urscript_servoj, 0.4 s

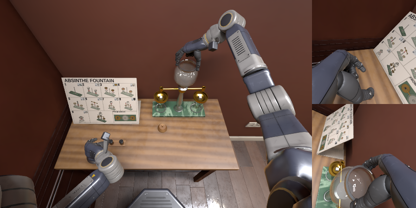R joints 20 73 -43 43 73 -83 -52, 659 -150 385, -1 1 -100, 44 90 0, 83, tips 15 -1 125, 24 97 126, 6 97 126, -10 42 56, -22 41 51. L joints -56 -29 17 107 -48 -80 156, 372 262 175, 71 0 -71, 0 -100 0, 26, tips 15 -18 124, 15 -75 126, 6 -44 74, -10 -40 66, -22 -39 60. Torso joints 802. Base. Head 0 54. Camera 106 -1 834, 59 0 -81, 0 -100 0
servoj([0.3442, 1.2761, -0.7576, 0.7464, 1.2731, -1.4445, -0.9109]) # right
rq_move(35) # right
set_thumb([0.015, -0.001, 0.125]) # right
set_index([0.024, 0.097, 0.126]) # right
set_middle([0.006, 0.097, 0.126]) # right
set_ring([-0.010, 0.042, 0.056]) # right
set_little([-0.022, 0.041, 0.051]) # right
servoj([-0.9753, -0.5063, 0.2989, 1.8674, -0.8378, -1.4045, 2.7181]) # left
rq_move(186) # left
set_thumb([0.015, -0.018, 0.124]) # left
set_index([0.015, -0.075, 0.126]) # left
set_middle([0.006, -0.044, 0.074]) # left
set_ring([-0.010, -0.040, 0.066]) # left
set_little([-0.022, -0.039, 0.060]) # left
set_torso([0.802])
set_base([0.000, 0.000, 0.0000])
set_head([0.0020, 0.9415])

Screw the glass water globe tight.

servoj([0.4299, 1.1537, -0.8708, 1.1486, 0.8678, -1.3037, -0.0056]) # right
rq_move(74) # right
set_thumb([0.016, 0.018, 0.127]) # right
set_index([0.024, 0.091, 0.127]) # right
set_middle([0.006, 0.088, 0.126]) # right
set_ring([-0.011, 0.044, 0.055]) # right
set_little([-0.021, 0.041, 0.051]) # right
servoj([-0.9753, -0.5046, 0.3007, 1.8634, -0.8376, -1.4019, 2.7184]) # left
rq_move(187) # left
set_middle([0.007, -0.044, 0.074]) # left
set_little([-0.021, -0.039, 0.060]) # left
set_base([0.000, 0.000, 0.0002])
set_head([0.0045, 0.9407])
